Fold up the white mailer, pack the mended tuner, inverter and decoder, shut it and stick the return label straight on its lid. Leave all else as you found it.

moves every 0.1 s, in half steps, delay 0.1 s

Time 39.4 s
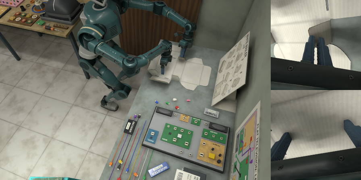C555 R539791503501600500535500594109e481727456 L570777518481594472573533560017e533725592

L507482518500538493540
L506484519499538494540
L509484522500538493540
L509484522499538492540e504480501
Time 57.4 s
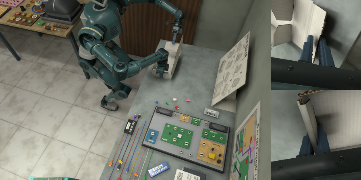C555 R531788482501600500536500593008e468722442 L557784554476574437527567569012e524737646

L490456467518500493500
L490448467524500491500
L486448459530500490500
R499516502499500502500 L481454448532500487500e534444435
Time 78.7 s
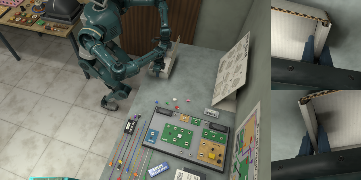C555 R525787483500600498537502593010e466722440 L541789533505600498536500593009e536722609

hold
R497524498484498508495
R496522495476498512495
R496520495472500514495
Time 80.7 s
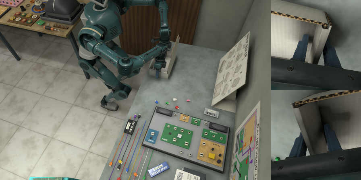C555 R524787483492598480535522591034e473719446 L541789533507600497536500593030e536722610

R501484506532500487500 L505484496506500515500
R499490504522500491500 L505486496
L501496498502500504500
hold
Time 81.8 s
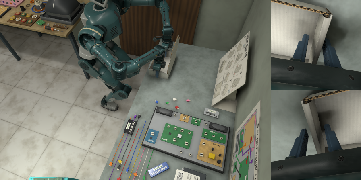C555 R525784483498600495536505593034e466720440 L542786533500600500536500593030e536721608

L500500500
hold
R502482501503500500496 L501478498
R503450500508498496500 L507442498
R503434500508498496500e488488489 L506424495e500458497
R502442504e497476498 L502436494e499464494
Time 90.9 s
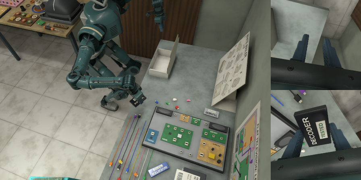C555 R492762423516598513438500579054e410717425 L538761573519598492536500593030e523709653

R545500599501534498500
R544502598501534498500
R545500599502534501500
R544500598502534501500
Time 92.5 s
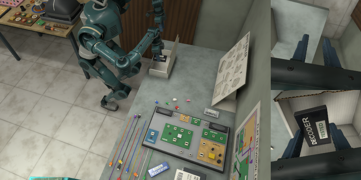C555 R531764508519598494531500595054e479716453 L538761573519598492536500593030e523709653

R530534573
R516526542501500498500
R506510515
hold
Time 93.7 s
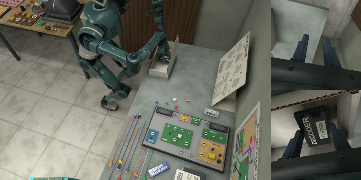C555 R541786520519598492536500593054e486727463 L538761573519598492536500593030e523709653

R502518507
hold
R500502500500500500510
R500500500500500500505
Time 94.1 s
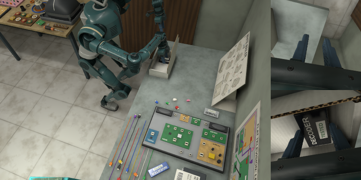C555 R541789521520598492536500593056e486728464 L538761573519598492536500593030e523709653

hold
hold
hold
hold
R494476501 L495500526
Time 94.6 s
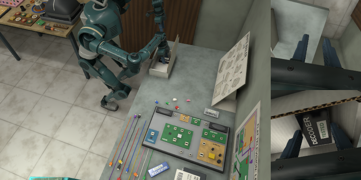C555 R541789521520598492536500593059e486728464 L538761573519598492536500593030e523709653

R489450504 L492500554
R484420505 L489500564
R477404500 L490500560
R468406479e484448468 L492500537
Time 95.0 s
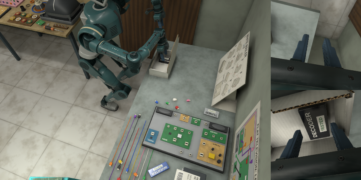C555 R538776522520598493536500593059e486721462 L536761584519598492536501593030e514711664

R461420453
R457450425498506499500 L500500500503500500500
R454480405497514498500
R453494397496520495500
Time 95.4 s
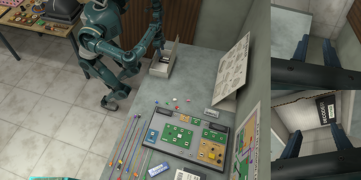C555 R530762510521597491538500592059e477715450 L536761587519598493536500593030e513711665

R454496398495524494500
R456498399493526492500e425496441
R456498399493526492500e418494443
R455496396493526492500e413492449
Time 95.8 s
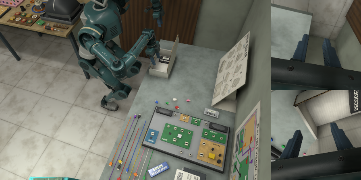C555 R520761488524596484554501584059e459715436 L536761587519598493536500593030e513711665

R454498398495528494500
R454498398493528492500
R455496396493526492500
R455496396493526492500
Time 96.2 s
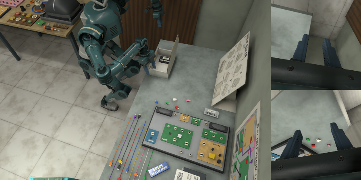C555 R510761466526593475570500572059e439715427 L536761587519598493536500593030e513711665

R460496407495524494500
R473498442495516496500
hold
hold
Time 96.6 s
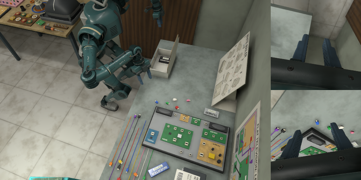C555 R503760450525591468579500561059e428716425 L536761587519598493536500593030e513711665

R502500501
hold
hold
B500499501
B500496504
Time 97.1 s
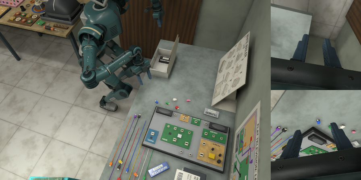C555 R503760450525591468579500561059e428716425 L536761587519598493536500593030e513711665

B499492508
B499487512
B499483517
B499479521
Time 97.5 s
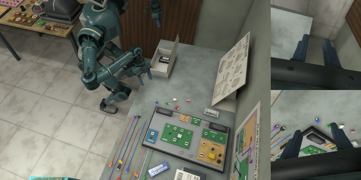C555 R505760448526591469577500564059e431716421 L533761586520598493533500595030e507711664

B499475524
B499472527
B499470530
B499467533
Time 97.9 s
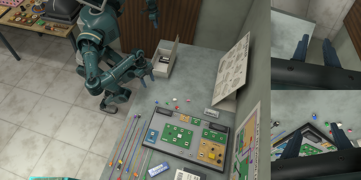C555 R510760444529591471571500570059e438716411 L526761584520598495525500597030e495711659

B499465535
B499463537
B499462538
B499461538
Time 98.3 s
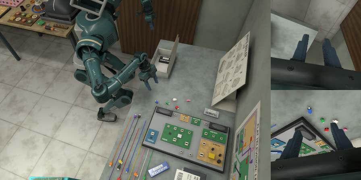C555 R516760439532591474563500577059e449716398 L518761580521598497514500599030e478711651

B498461538
B498462538
B499463537
B499464535
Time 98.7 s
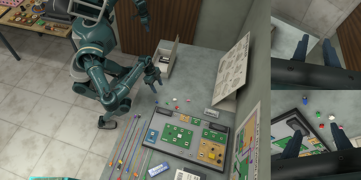C555 R524760434534591478554500584059e461716386 L509761574521598500503500600030e462711641

B499466534
B499469531
B499471528
B499475525
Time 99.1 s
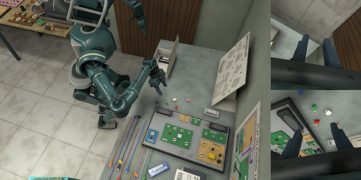C555 R531760431536591481545500589059e472716377 L502761568521598502493500600030e450711631

B499478522
B499482518
B499486514
B499490510
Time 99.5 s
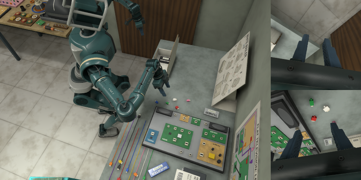C555 R534760430537591483541500591059e480716372 L499761566521598503488500599030e442711624

B500494505
hold
hold
hold
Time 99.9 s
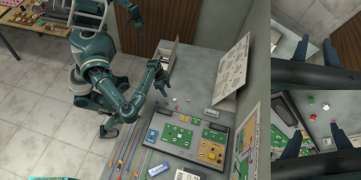C555 R535760429537591483540500591059e481716372 L499761565520598503487500599030e442711623

hold
hold
R541502486500500500503
R580504473
R598508466
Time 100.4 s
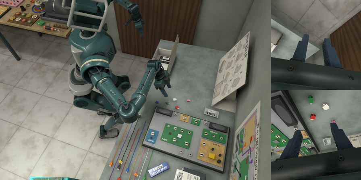C555 R541760427537591483540500591062e482716373 L499761565521598503487500599030e442711623

R598506466
R601504466
R600506467
R600506467e538498533
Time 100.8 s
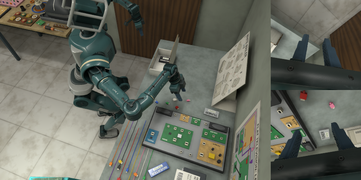C555 R562762420537592484540500591062e489717378 L499761565521598503487500599030e442711623

R600506467501498498500e538494536
R600508467
R594520468
R576546475
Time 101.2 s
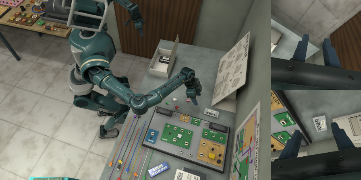C555 R582764413537592484540500592062e497718387 L499761565521598503487500599030e442711623

R555572484
R530582490498498499500
R510574497
R502546501
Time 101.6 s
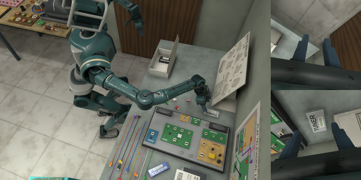C555 R592778409537592484539500592062e501724393 L499761565520598503487500599030e442711623

hold
hold
R500500500
R501504498
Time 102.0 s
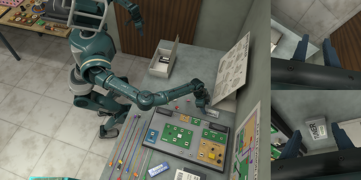C555 R592782409537591484539500592062e501725393 L499761565520598503487500599030e442711623

R512518491500502500500
R520534487
R520538490
R515530494
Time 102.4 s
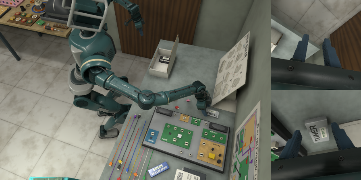C555 R595788407537592484540500592062e503728397 L499761565520598503487500599030e442711623

R510516497
hold
R500500500
R498500499500500500477
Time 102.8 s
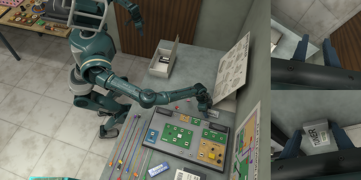C555 R596790407537591484540500592062e504729398 L499761565520598503487500599030e442711623

hold
R500500500
hold
hold
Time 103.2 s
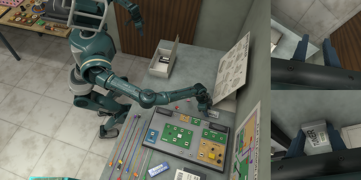C555 R596790407537591484540500592044e504729398 L499761565520598503487500599030e442711623

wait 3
R500462500e499476492
R500422500
R496394502
R488394506
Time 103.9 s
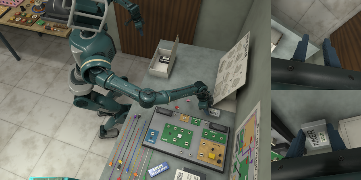C555 R596780407537591484540500592044e503723396 L499761565520598503487500599030e442711623

R462410517
R433432532
R412466541e458484443
R401492545500498500500e457492447
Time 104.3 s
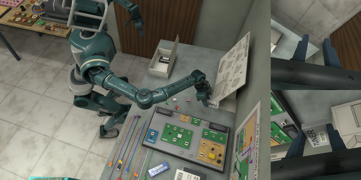C555 R586762412538591484540500592044e497717386 L499761565520598503487500599030e442711623

R395504549e459498454
R395504549e465500464
R395504549e470500473
R395504549e475500476
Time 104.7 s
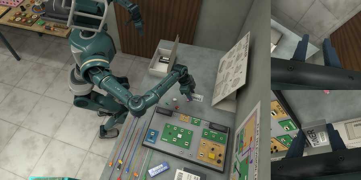C555 R565762422539591484539500592044e489716378 L499761565520598503487500599030e442711623

R395506549500498503500
R395504549
R396504552
R398504556
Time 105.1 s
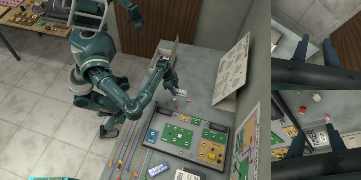C555 R542762433538591484538500592044e486717375 L499761565520598503487500599030e442711623

R401504561
R406504565502498501500e534496531
R410504573e551494549
R420502580e566496572
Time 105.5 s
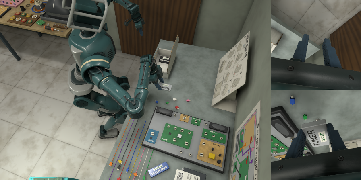C555 R522763446538591485538500593044e492716381 L499761565520598503487500599030e442711623

R445502593499498502500e576478595
R473502605e575454614
R505502609e562462617
R529502607e545480609
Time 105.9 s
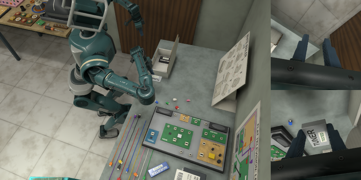C555 R513763466538591484537501593044e508710404 L499761565520598503487500599030e442711623

R542502607502498501500
R544502608
R542506607
R542514604501498498500
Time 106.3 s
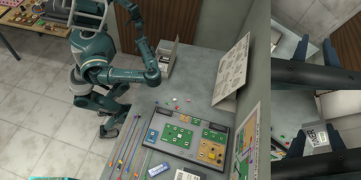C555 R522764492537591484537501593044e514710426 L499761565520598503487500599030e442711623

R539526594
R533536580
R521528546e499510542
hold
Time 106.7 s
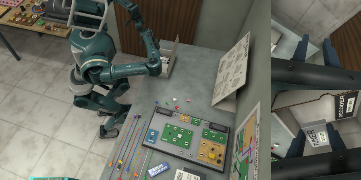C555 R528769507538591484536501593044e514713442 L499761565520598503487500599030e442711623

R502500501
hold
R503504500500500500490
R507528498
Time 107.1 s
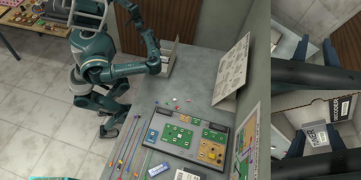C555 R529770508538591485536500593044e514713442 L499761565520598503487500599030e442711623

R514554495
R516566495
R515564496
R512554501
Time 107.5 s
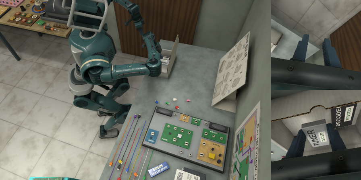C555 R532781507538591485536501593044e514720441 L499761565520598503487500599030e442711623

R505540506
R503528510
R501518508
hold
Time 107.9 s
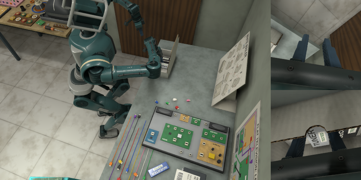C555 R533789508538591485536501593044e514724443 L499761565520598503487500599030e442711623

R500502503502500501510
R500500500502500501505
hold
hold
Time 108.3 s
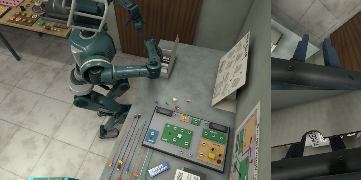C555 R533789509538592486536500593044e514724443 L499761565520598503487500599030e442711623

hold
hold
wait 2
R490478503e501484506
R482452507e502466504
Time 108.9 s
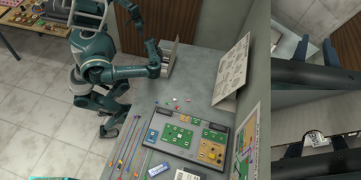C555 R533789509538592485536500593049e514723443 L499761565520598503487500599030e442711623

R486420505
R494402495
R497404468498500499500
R493422437
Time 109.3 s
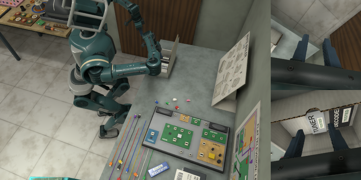C555 R530771509538591486536500593049e514713440 L499761565520598503487500599030e442711623

R491452408
R491482393e491486396
R490498387499498502500e482492384
R490502387500494503500e471496383
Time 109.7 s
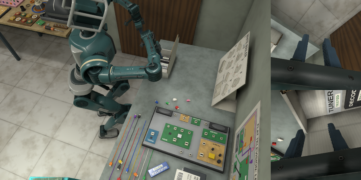C555 R528762486539591486535500594049e512709419 L499761565521598503487500599030e442711623

R490504387499490504500
R489502384499488504511
R488502386499486504500
R488502386498484506500
